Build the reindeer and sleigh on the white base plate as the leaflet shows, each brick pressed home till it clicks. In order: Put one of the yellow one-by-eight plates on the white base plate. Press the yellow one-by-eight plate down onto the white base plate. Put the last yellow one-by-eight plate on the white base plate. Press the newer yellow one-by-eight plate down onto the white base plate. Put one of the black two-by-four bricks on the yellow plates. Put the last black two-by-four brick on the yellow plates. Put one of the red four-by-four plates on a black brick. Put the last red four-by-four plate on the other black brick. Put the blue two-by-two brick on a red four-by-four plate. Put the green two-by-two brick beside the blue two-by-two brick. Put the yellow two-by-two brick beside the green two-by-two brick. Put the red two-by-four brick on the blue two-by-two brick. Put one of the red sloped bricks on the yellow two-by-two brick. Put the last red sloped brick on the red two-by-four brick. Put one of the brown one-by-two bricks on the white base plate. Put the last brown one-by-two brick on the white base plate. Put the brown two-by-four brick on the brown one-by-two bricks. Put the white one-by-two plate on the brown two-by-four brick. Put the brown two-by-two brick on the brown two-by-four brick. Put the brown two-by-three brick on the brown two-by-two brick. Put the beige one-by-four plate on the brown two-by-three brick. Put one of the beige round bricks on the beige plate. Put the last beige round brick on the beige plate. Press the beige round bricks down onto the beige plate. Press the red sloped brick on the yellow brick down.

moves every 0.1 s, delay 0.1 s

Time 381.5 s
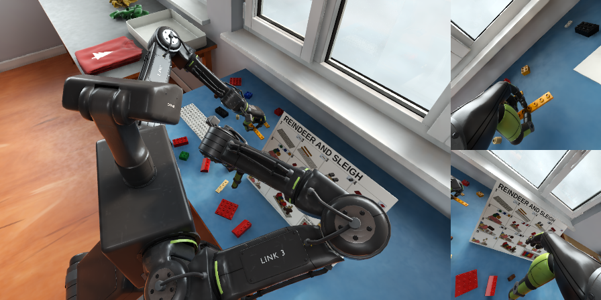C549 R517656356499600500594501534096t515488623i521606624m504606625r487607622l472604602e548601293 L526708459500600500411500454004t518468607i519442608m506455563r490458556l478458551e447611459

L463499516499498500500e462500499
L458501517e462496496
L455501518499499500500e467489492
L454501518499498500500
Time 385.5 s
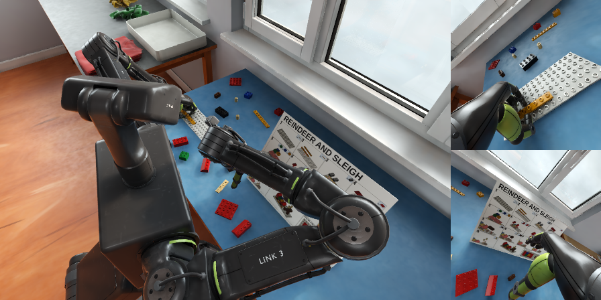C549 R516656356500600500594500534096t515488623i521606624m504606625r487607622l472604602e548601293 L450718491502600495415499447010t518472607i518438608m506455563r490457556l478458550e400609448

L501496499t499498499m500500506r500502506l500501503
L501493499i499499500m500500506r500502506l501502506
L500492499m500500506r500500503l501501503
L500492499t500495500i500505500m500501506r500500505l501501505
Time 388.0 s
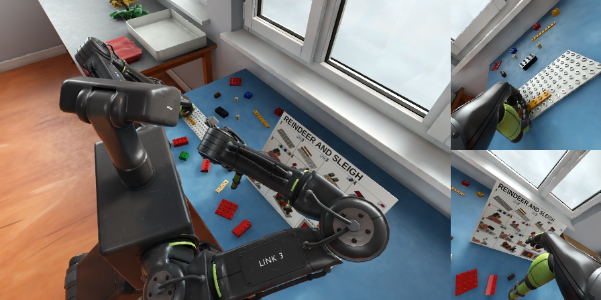C549 R516656355500600500594500534096t515488623i521606624m504606625r487607622l472604602e547601293 L449718490502600501416502446000t518461604i520449604m507456568r490459561l479460555e395612445

hold
hold
L498511498
L498506498t500499501i500500503
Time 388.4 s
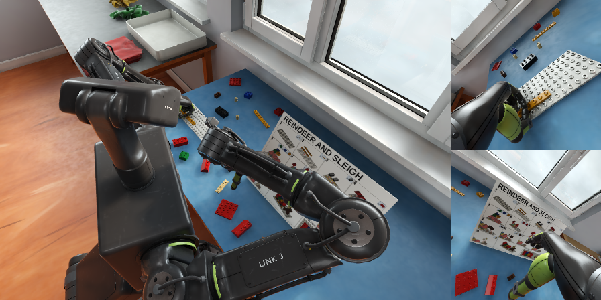C549 R516656355500600500594500534096t515488623i521606624m504606625r487607622l472604602e548601293 L449718490502600501416502446000t518460604i520449603m507456568r490459560l479460555e395612445

L499501498t500501502i499498504m500500501r500500501l500500501
L499496498t500505502i499493504m500501504r500501503l500501503
L500489498t500508502i499490503m500500505r500502504l500501504
L502482499i498490502m500500502l501501503
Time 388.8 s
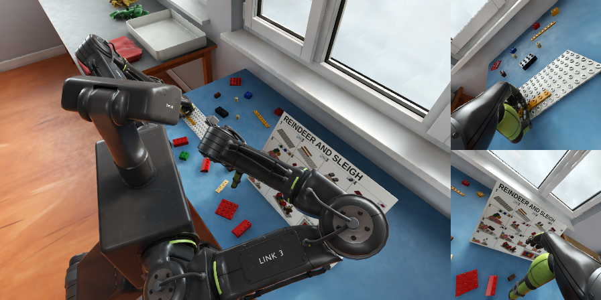C549 R516656356500600499594501534096t515488623i521606624m504606625r487607622l472604602e547601293 L448717490500600500415500447000t518463606i519444607m507457571r490460563l478460557e396609445

L510478498i499495500m500500503r500500502l500500502
L521478497t500506500i499494500l500500501
L534484498500501500500t499507500i499493500r500499501
L544491498500502500500
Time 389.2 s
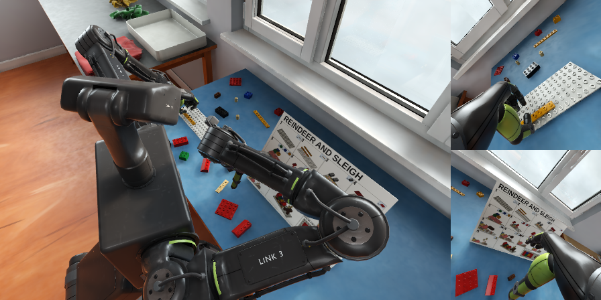C549 R516656355500600500594500534096t515488623i521606624m504606625r487607622l472604602e548601293 L455709489500600500415500447010t517471607i518435608m507457574r490460565l478461559e400602444

L550496498500502500500t500502500i500498500
L553497497500502500500
L554498497500502500500
L554498497500503500500
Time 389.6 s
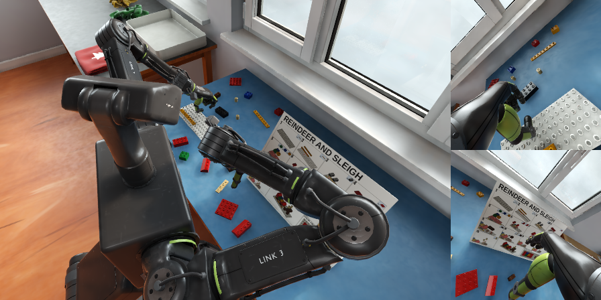C549 R516656356500600500594500534096t515488623i521606624m504606625r487607622l472604602e548601293 L476707489500600500414500449015t517474607i518431608m507457575r490460566l478461559e413600450

L554498497501503500500
L554498497501503500500
L554498496500503499500
L554498496500503499500
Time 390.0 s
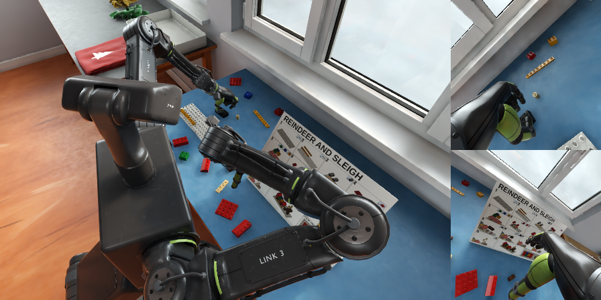C549 R517656356500600500594500534096t515488623i521606624m504606625r487607622l472604602e548601293 L500707488499600500412499453015t517474607i518431608m507457575r490460566l478461559e433600455

L552498497
L549498497501502499500
L544498497501502499500
L539499497500502499500
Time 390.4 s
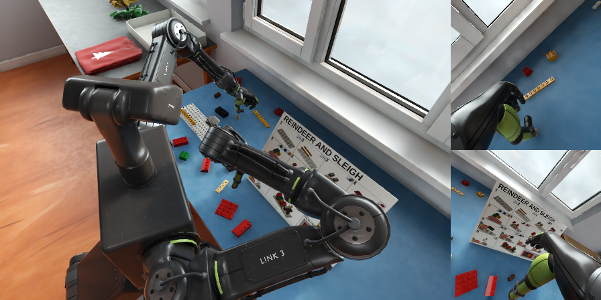C549 R517656356500600500594501534096t515488623i521606624m504606625r487607622l472604602e548601293 L522707487499600500410499456015t517474607i518431608m507457575r490460566l478461559e455601454

L533500498
L526502498
L517505498
L509508499
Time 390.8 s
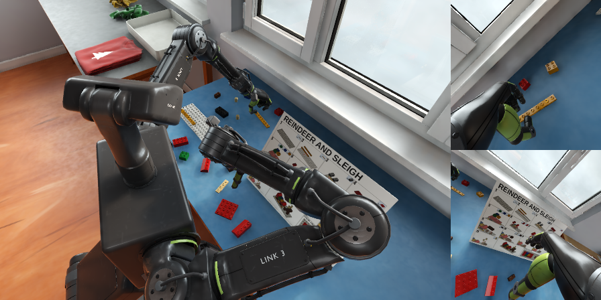C549 R517656356500600500594501534096t515488623i521606624m504606625r487607622l472604602e548601293 L536709487500600499410500457015t517474607i518431608m507457575r490460566l478461559e471603450

L503505499
hold
L500498499500501500500
L500498499
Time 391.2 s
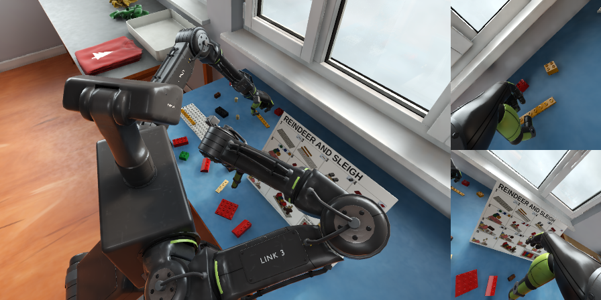C549 R517656356500600500594501534096t515488623i521606624m504606625r487607622l472604602e547601293 L537711487500600500410500457015t517474607i518431608m507457575r490460566l478461559e473606450

hold
L499500499
L500505500
L501511502
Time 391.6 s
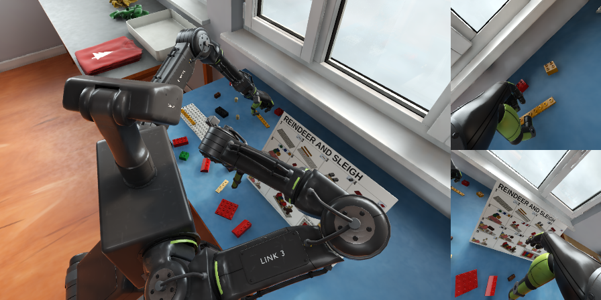C549 R517656356500600500594501534096t515488623i521606624m504606625r487607622l472604602e547601293 L537711487500600499409500458015t517474607i518431608m507457575r490460566l478461559e473606450

L502515502
L501516501
L500513500
L499508499
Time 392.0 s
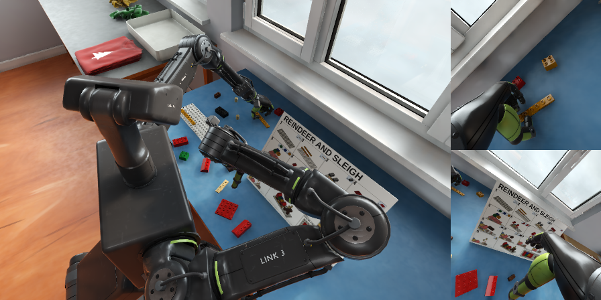C549 R517656356499600500594501534096t515488623i521606624m504606625r487607622l472604602e548601293 L538718488500600499409499458015t517474607i518431608m507457575r490460566l478461559e474612452

L499503499
hold
hold
Lt500495500i500505500
hold
